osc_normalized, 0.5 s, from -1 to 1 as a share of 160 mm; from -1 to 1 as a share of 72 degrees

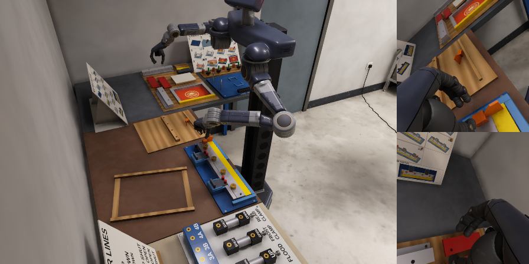R 402 -489 245, 0 0 -100, 83 -56 0, 35, tips 15 22 124, 24 72 125, 6 72 125, -10 40 66, -22 39 59. L 304 164 99, 1 -10 -99, -10 99 -10, 24, tips 15 -27 124, 23 -67 126, 7 -67 125, -10 -40 66, -22 -39 59. Base. Camera 695 1299 1014, -24 -76 -60, -95 31 -1

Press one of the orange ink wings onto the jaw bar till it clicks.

[0.000, 0.000, 0.000, 0.000, 0.000, 0.000, 0.28, 0.000, 0.000, 0.000, 0.000, 0.000, 0.000, 0.000, 0.000, 0.000, 0.000, 0.000, 0.000, 0.000, 0.000, 0.000, 0.001, -0.002, 0.004, 0.000, 0.000, 0.000, 0.29, 0.291, -0.206, -0.094, 0.020, -0.305, -0.042, 0.000, -0.282, 0.013, -0.012, -0.054, 0.221, -0.002, -0.001, 0.087, 0.000, 0.000, 0.000]
